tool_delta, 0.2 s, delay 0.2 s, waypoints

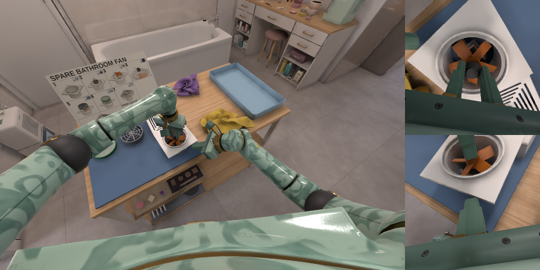R -31 566 336, -75 62 25, 32 2 95, 0. L -123 542 380, 0 100 0, -96 0 27, 24. Base. Camera 635, 0 82 57, 100 0 0

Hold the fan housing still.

R501500502500501500500 L500500502500501603476 B500500500
